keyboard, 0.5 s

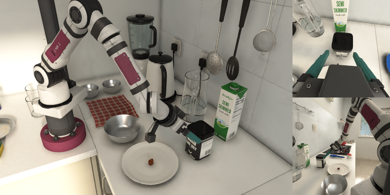R 143 498 606, 56 73 39, 52 6 -85, 80. Camera 618, 0 51 86, 100 0 0

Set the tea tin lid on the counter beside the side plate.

> d17 r24 w8 k5 q7 j17
